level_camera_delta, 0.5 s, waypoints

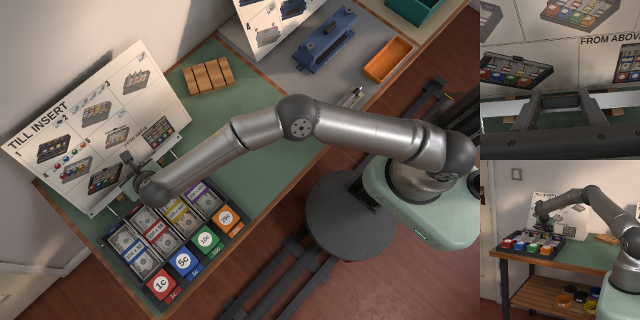R -295 982 312, -47 75 46, 70 0 72, 49. Base. Camera 1038, 1 94 33, 100 -1 0

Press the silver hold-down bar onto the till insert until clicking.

R511441479500500499490 B499500500
